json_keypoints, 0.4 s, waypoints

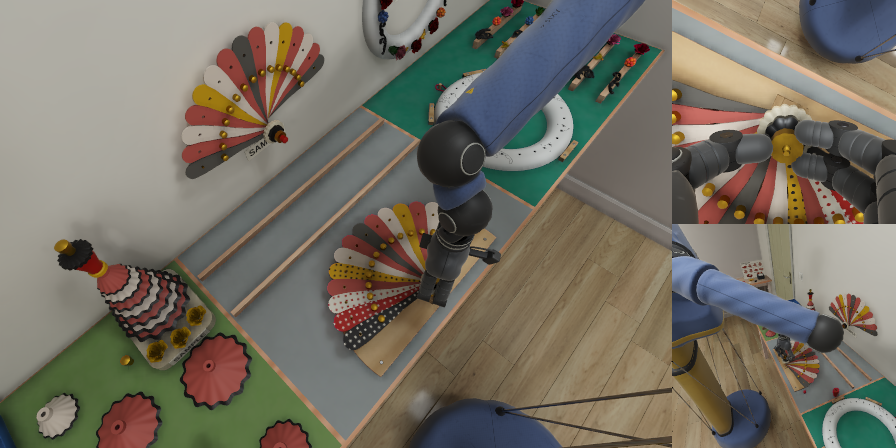R 474 -157 847, 1 0 -100, -39 92 0, 16, tips 0 -21 158, 15 18 160, -15 18 160. Base. Camera 377 166 1590, 40 -32 -86, -72 -69 -8
{"arm": {"points": [473.7, -156.7, 966.9, 481.5, -173.6, 847.0, 467.4, -140.2, 846.8], "thumb": [0.0, -20.8, 157.7], "index": [15.2, 18.0, 160.0], "middle": [-15.2, 17.8, 159.8]}, "base": [0.0, 0.0, 0.000]}

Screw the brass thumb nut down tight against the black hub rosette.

{"arm": {"points": [472.1, -156.3, 966.3, 468.9, -166.7, 846.4, 476.9, -147.1, 846.3], "thumb": [0.0, -16.6, 155.8], "index": [15.2, 14.4, 158.7], "middle": [-15.2, 14.4, 158.5]}}
